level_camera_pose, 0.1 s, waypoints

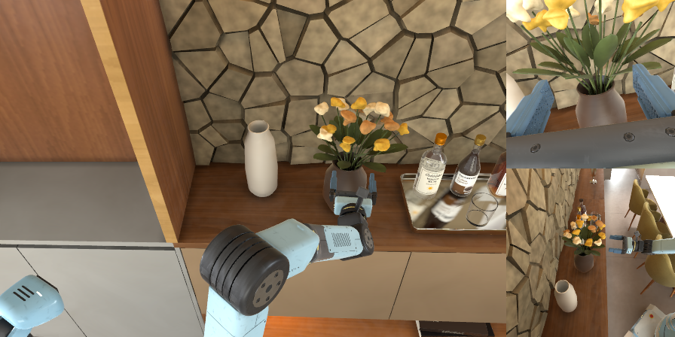R 224 897 850, 16 0 99, 99 0 -16, 94. Camera 2097, -5 70 71, 100 7 0
R556724462516500599599500484094

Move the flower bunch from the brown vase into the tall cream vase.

R556733468515500599599500485094
